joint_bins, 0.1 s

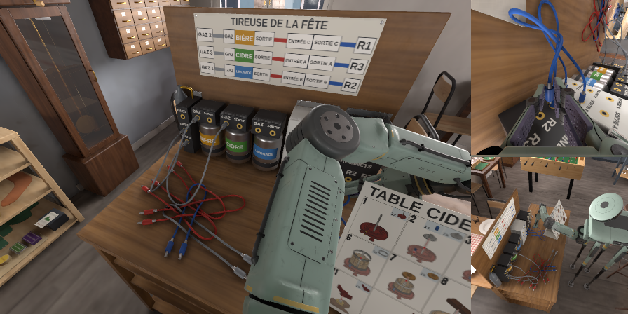R joints -7 112 110 86 -90 -114 -68, 746 -138 103, 16 72 -68, -3 69 72, 15. Torso joints 602. Base. Camera 235 32 563, 72 30 -63, 38 -92 0

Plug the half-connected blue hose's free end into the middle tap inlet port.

130 126 130 123 132 129 132 0 128 128 128 128
